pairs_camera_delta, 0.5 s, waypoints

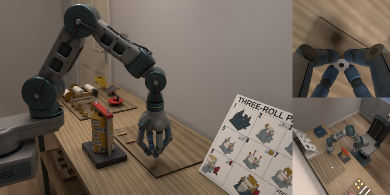R 28 188 978, -1 94 33, -31 -32 90, 19, tips 0 -18 158, 19 0 157, 0 20 158, -20 0 157. Base. Camera 562, 1 -94 -33

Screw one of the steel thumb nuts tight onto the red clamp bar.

position x=+0 y=-11 z=-4 rotation rx=+0.0 ry=+0.0 rz=+0.1 grip=-15 thumb thumb_x=+0 thumb_y=+12 thumb_z=-5 index index_x=-16 index_y=+0 index_z=-8 middle middle_x=+0 middle_y=-18 middle_z=-9 ring ring_x=+14 ring_y=+0 ring_z=-7 | base forward=+0 left=+0 turn_left=+0.0
